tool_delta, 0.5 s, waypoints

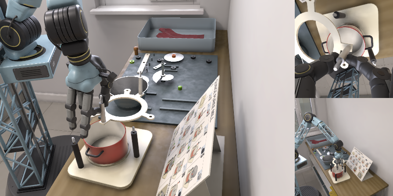R -179 473 673, 10 98 16, -53 19 -82, 8, tips 0 -19 176, 30 108 170, 0 13 176, -30 95 177. Base. Camera 711, -4 56 83, 100 7 0

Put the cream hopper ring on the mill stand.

R501581481504496473492t500533481i500500500m500457474r500500500 B500500500
